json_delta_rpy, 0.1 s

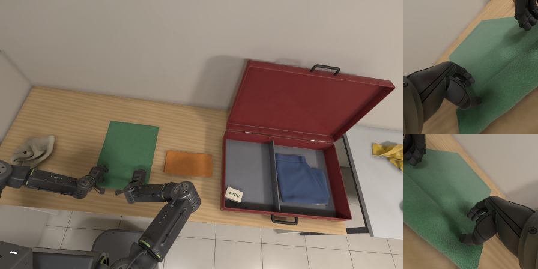R 463 -101 806, 7 0 -100, 99 7 7, 40, tips 11 8 104, 18 60 105, 3 61 105, -10 60 102, -23 62 92. L 463 78 805, 7 -1 -100, -99 8 -7, 33, tips 13 -15 104, 18 -60 105, 3 -60 105, -11 -61 102, -23 -62 92. Base. Camera 181 -328 1965, 45 -7 -89, 7 -99 12

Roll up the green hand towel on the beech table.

{"right": {"position": {"x": 1.2, "y": 0.1, "z": 0.5}, "rotation": {"roll": 0.1, "pitch": -1.5, "yaw": 0.0}, "grip": 0.50, "thumb": {"thumb_x": 0.3, "thumb_y": 1.6, "thumb_z": 0.1}}, "left": {"position": {"x": 1.3, "y": 0.1, "z": 0.5}, "rotation": {"roll": 0.1, "pitch": -1.2, "yaw": 0.0}, "grip": 0.44}}
